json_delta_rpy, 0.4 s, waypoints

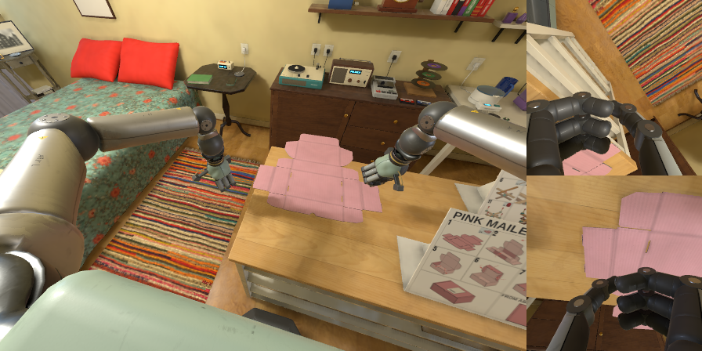R 677 -267 961, 19 1 -98, -20 98 -2, 0, tips 0 0 145, 23 11 108, 0 11 108, -23 11 108. L 568 312 908, 14 7 -99, 62 77 14, 0, tips 0 0 145, 23 -11 108, 0 -12 108, -23 -11 108. Base. Head 15 49. Camera 128 20 1528, 63 17 -76, 26 -97 0

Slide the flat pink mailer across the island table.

{"right": {"position": {"x": 0.5, "y": -0.6, "z": -46.0}, "rotation": {"roll": 0.0, "pitch": -0.1, "yaw": 0.0}, "thumb": {"thumb_x": 0.0, "thumb_y": 0.1, "thumb_z": 0.0}, "index": {"index_x": 0.0, "index_y": 0.1, "index_z": -0.1}, "middle": {"middle_x": 0.0, "middle_y": 0.3, "middle_z": 0.1}, "ring": {"ring_x": 0.0, "ring_y": 0.1, "ring_z": -0.1}}, "left": {"position": {"x": 81.8, "y": -120.9, "z": -4.5}, "rotation": {"roll": -6.9, "pitch": -2.2, "yaw": 20.6}, "thumb": {"thumb_x": 0.0, "thumb_y": -0.4, "thumb_z": 0.3}, "index": {"index_x": 0.0, "index_y": -0.1, "index_z": -0.1}, "middle": {"middle_x": 0.0, "middle_y": 0.1, "middle_z": -0.2}, "ring": {"ring_x": 0.0, "ring_y": -0.1, "ring_z": -0.1}}, "base": {"forward": 0.0, "left": -0.1, "turn_left": 0.0}}
